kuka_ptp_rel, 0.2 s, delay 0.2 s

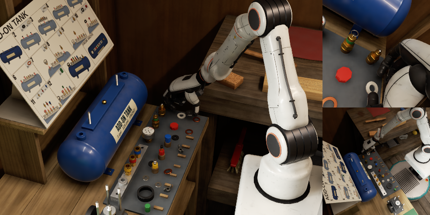R joints 55 27 120 79 25 -123, 457 -391 29, -1 0 -100, 96 -30 -1, 25, tips 24 34 155, 24 99 156, 8 61 106, -14 57 94, -30 56 85. Torso joints 490. Base. Camera 187 1088 1263, 18 -76 -63, -97 -24 1

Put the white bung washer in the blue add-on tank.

PTP_REL {A1 -0.08, A2 1.29, A3 -0.19, A4 2.90, A5 -0.01, A6 -3.03}
GRIP(25.2)
